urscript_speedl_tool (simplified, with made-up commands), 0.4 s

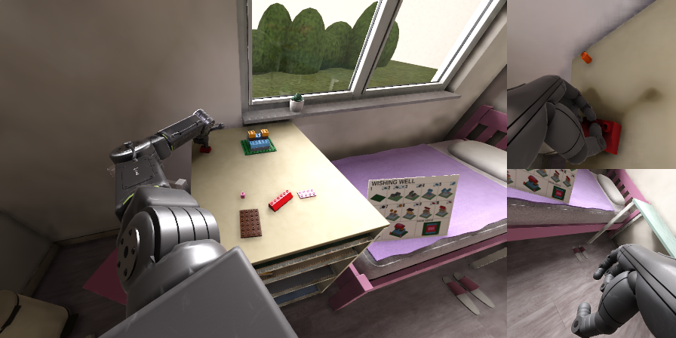R 571 415 -256, 0 100 0, 73 0 68, 22, tips 14 15 90, 13 63 92, 5 37 62, -8 34 55, -18 33 50. L -238 468 699, 1 100 0, 56 0 -83, 1, tips 15 -28 91, 16 -45 92, 5 -37 60, -8 -34 53, -18 -33 48. Base. Head 55 41. Camera 1302, 0 66 75, 100 0 0

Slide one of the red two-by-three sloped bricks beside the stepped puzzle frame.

right: speedl(in_tool([0.000, 0.000, 0.000, 0.00, 0.00, 0.00]), a=5)
right: rq_move(185)
right: set_thumb([0.000, 0.000, 0.000])
right: set_index([0.000, 0.000, 0.000])
right: set_middle([0.000, 0.000, 0.000])
right: set_ring([0.000, 0.000, 0.000])
right: set_little([0.000, 0.000, 0.000])
left: speedl(in_tool([0.038, 0.047, -0.024, 0.00, -0.01, 0.90]), a=5)
left: rq_move(255)
left: set_thumb([-0.002, 0.007, 0.003])
left: set_index([-0.002, -0.007, 0.005])
left: set_middle([0.000, 0.000, -0.006])
left: set_ring([0.000, -0.002, -0.005])
left: set_little([0.000, 0.000, -0.004])
set_base([0.000, 0.000, 0.000])
set_head([0.00, 0.00])
